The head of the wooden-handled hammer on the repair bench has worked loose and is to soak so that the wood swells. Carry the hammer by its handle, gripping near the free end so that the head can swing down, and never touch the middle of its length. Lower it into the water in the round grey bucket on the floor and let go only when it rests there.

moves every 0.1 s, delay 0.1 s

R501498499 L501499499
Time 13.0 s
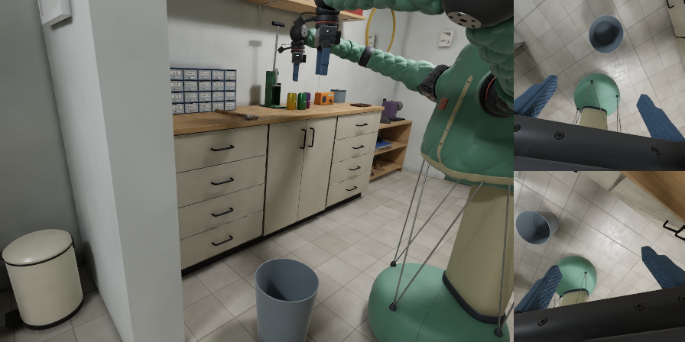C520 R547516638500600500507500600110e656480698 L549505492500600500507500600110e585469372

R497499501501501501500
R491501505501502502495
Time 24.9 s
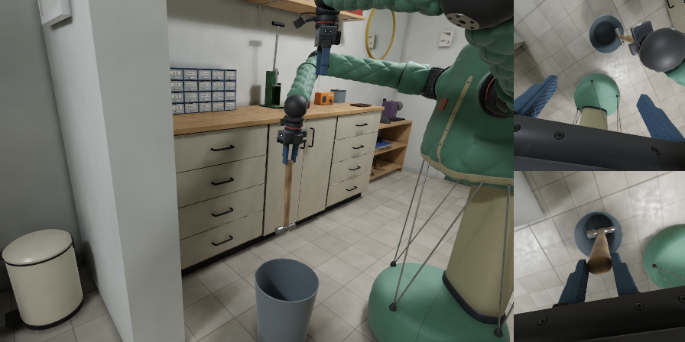C520 R534589525497600504582500558032e576492635 L549505492500600500507500600110e584469372

R508539470499500499500e482529468
R509541470
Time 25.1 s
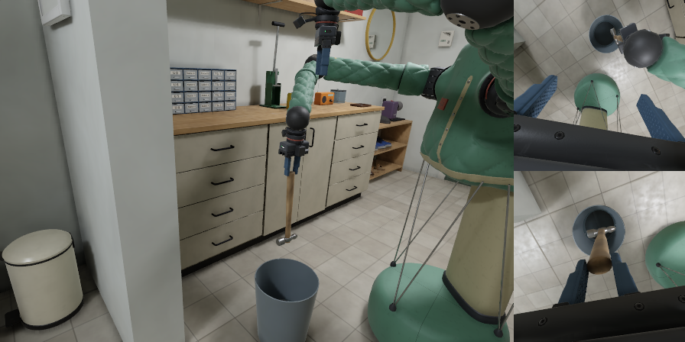C520 R536601516497600504582500558032e572497628 L549505492500600500507500600110e584469372

R507539476498500498500
R507535481
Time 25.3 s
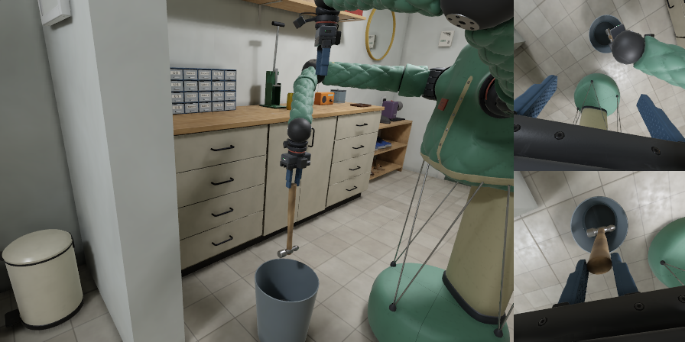C520 R538611509498600502582501558032e569503622 L549505492500600500507500600110e584469373

R504524489499500499500
R503514494499500499500
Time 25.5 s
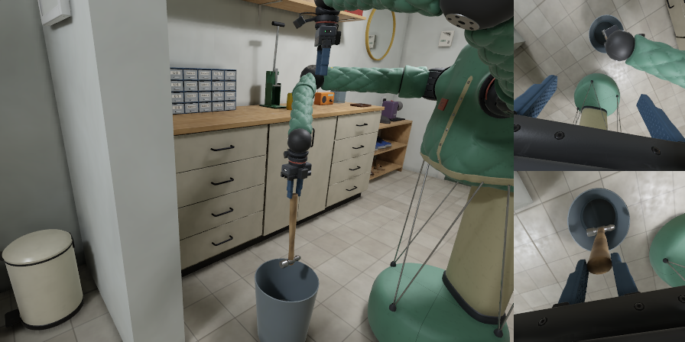C520 R539617506499600501582500557032e567509617 L549505492500600500507500600110e584469373

R501505498
R501500500
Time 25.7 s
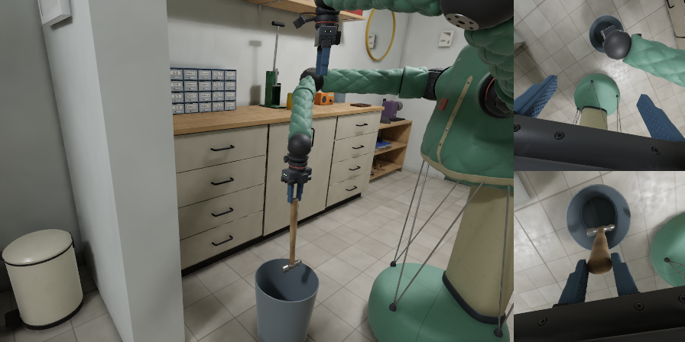C520 R539621505500600501582500557032e567512616 L549505492500600500507500600110e584469373

hold
R501497501499500500500
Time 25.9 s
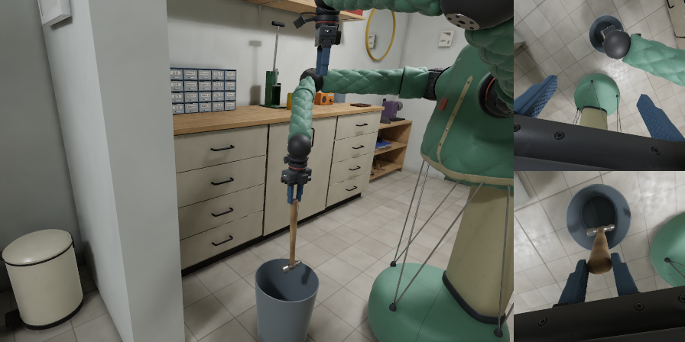C520 R539622504500600501582500557032e567513615 L549505492500600500507500600110e584469373

hold
R501498501
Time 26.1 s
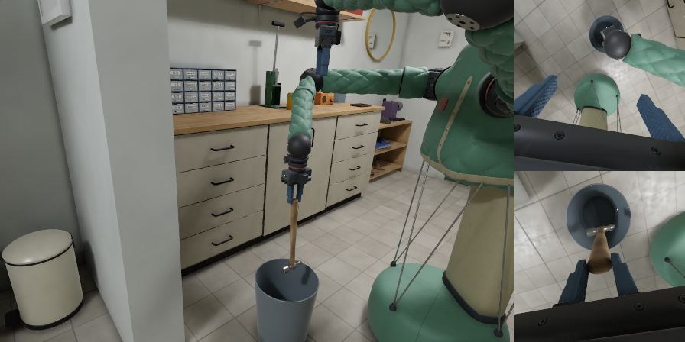C520 R539622505500600500582500557032e567513616 L549505492500600500507500600110e584469373

R501505500
R501514500
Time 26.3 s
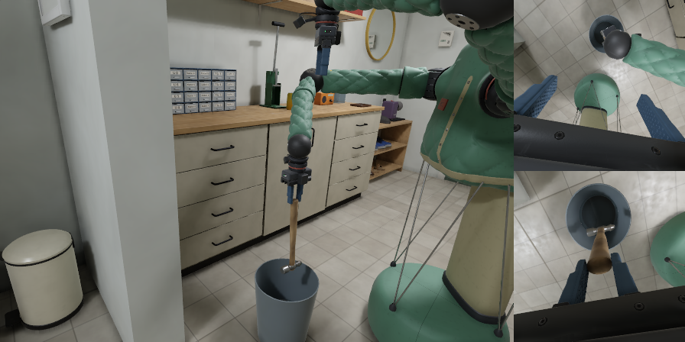C520 R539622505500600500582500557032e567513616 L549505492500600500507500600110e584469373

R501527501
R500539501e498528489
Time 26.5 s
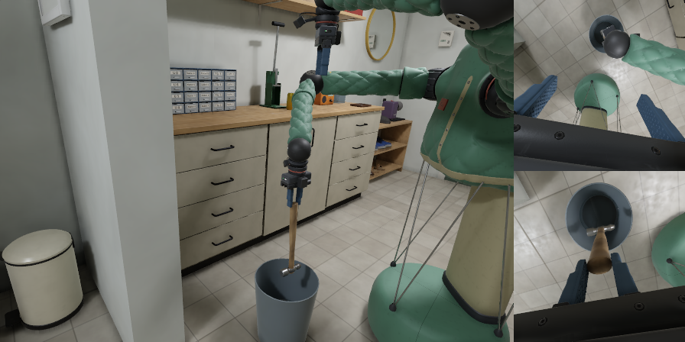C520 R539627504499600500582501557032e567515615 L549505492500600500507500600110e584469373

R500547502e498532486
R500549501e499535485
